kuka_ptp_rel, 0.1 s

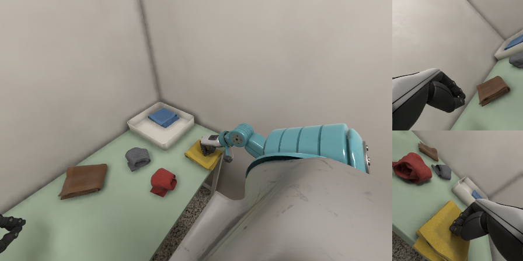R joints -30 29 31 127 47 -57 -10, 330 -410 832, 11 1 -99, 99 8 11, 0, tips 12 47 122, 21 46 124, 2 48 124. L joints 24 38 -31 127 13 -53 31, 513 139 964, 48 -20 -85, -78 33 -52, 0, tips 14 -41 123, 22 -50 125, 4 -50 125. Torso joints 310. Base. Head -52 44. Camera 118 -65 1369, 44 -57 -69, -79 -62 0

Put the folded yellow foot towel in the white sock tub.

R: PTP_REL {A1 -0.14, A2 -0.05, A3 0.06, A4 -0.05, A5 0.09, A6 0.13, A7 -0.14}
L: SET_index({index_x -0.2, index_y 1.3, index_z 0.1})
